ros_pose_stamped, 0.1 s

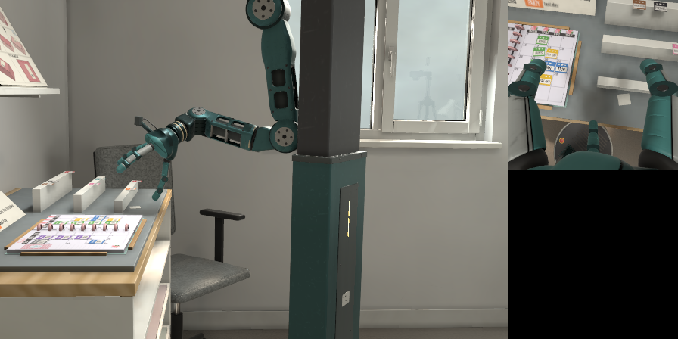R 363 227 978, 50 46 -74, 32 -89 -33, 148, tips 0 -84 152, 73 42 153, -73 42 153. Base. Camera -799 1478 1205, 52 -84 -12, -85 -53 2
pose: {position: {x: 0.3635, y: 0.2268, z: 0.9776}, orientation: {x: -0.925, y: -0.108, z: -0.295, w: 0.213}}
gripper: {position: 0.1478}
thumb: {thumb_x: 0.0000, thumb_y: -0.0844, thumb_z: 0.1525}
index: {index_x: 0.0733, index_y: 0.0423, index_z: 0.1525}
middle: {middle_x: -0.0732, middle_y: 0.0423, middle_z: 0.1525}
base: {forward: 0.0000, left: 0.0000, turn_left: 0.000}

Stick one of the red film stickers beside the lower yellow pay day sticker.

pose: {position: {x: 0.3549, y: 0.2058, z: 0.9669}, orientation: {x: -0.916, y: -0.148, z: -0.307, w: 0.210}}
thumb: {thumb_x: 0.0000, thumb_y: -0.0840, thumb_z: 0.1526}
index: {index_x: 0.0735, index_y: 0.0418, index_z: 0.1526}
middle: {middle_x: -0.0734, middle_y: 0.0417, middle_z: 0.1526}
base: {forward: 0.0001, left: 0.0000, turn_left: 0.000}
